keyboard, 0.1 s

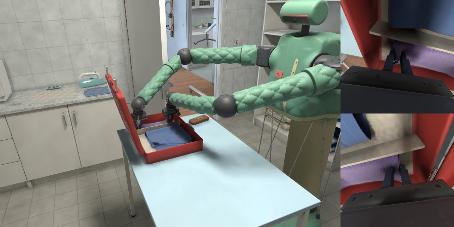R -256 774 1515, -13 94 32, -93 -1 -36, 18. L -38 773 1600, -12 94 33, -93 1 -37, 18. Base. Camera 808, -2 41 91, 100 4 0

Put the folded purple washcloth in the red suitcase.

R> a3 r1 s2 x1 L> d4 r2 w1 x1
